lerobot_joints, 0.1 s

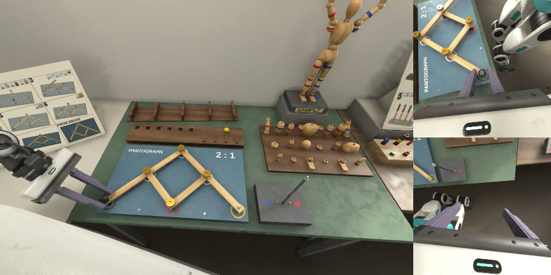R joints 101 85 -70 132 -67 112 -128, 280 -342 299, 0 0 -100, 0 -100 0, 128. L joints 50 106 -89 117 -55 48 -99, 245 368 61, 6 -54 -84, -99 -10 0, 33. Torso joints 340. Base. Head 16 50. Camera 144 22 565, 62 18 -76, 28 -96 0
{"right_j1.pos": 100.7, "right_j2.pos": 84.7, "right_j3.pos": -69.9, "right_j4.pos": 132.1, "right_j5.pos": -67.5, "right_j6.pos": 111.6, "right_j7.pos": -128.1, "right_grip.pos": 100, "left_j1.pos": 49.6, "left_j2.pos": 105.9, "left_j3.pos": -89.1, "left_j4.pos": 116.7, "left_j5.pos": -54.7, "left_j6.pos": 48.1, "left_j7.pos": -99.4, "left_grip.pos": 26, "t1.pos": 340.4, "forward.pos": 0.0, "left.pos": 0.0, "turn_left.pos": 0.0, "pan.pos": 16.1, "tilt.pos": 49.8}

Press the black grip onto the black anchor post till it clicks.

{"right_j1.pos": 100.8, "right_j2.pos": 84.6, "right_j3.pos": -69.8, "right_j4.pos": 132.1, "right_j5.pos": -67.4, "right_j6.pos": 111.7, "right_j7.pos": -128.0, "right_grip.pos": 100, "left_j1.pos": 49.5, "left_j2.pos": 105.9, "left_j3.pos": -89.1, "left_j4.pos": 116.7, "left_j5.pos": -54.9, "left_j6.pos": 47.9, "left_j7.pos": -99.3, "left_grip.pos": 26, "t1.pos": 340.6, "forward.pos": 0.2, "left.pos": 0.0, "turn_left.pos": 0.0, "pan.pos": 16.1, "tilt.pos": 49.7}
